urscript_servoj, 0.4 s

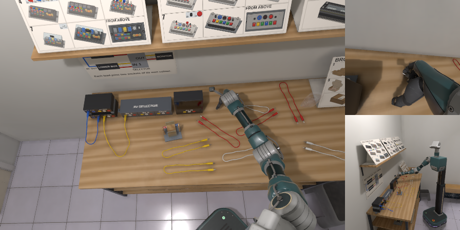R joints 29 33 -2 54 13 -61 63, 603 -501 27, 17 23 -96, 35 -92 -16, 54, tips 15 0 124, 15 94 125, 7 44 74, -10 40 66, -21 39 59. Torso joints 855. Base. Camera 227 49 1276, 37 -21 -91, -66 -74 -10
servoj([0.5023, 0.5768, -0.0436, 0.9493, 0.2252, -1.0661, 1.1015])
rq_move(110)
set_thumb([0.015, 0.000, 0.124])
set_index([0.015, 0.094, 0.125])
set_middle([0.007, 0.044, 0.074])
set_ring([-0.010, 0.040, 0.066])
set_little([-0.021, 0.039, 0.059])
set_torso([0.855])
set_base([0.000, 0.000, 0.0000])

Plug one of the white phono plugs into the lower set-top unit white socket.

servoj([0.5219, 0.5804, -0.0444, 0.9111, 0.2296, -1.0460, 1.0851])
set_base([0.000, 0.000, -0.0001])
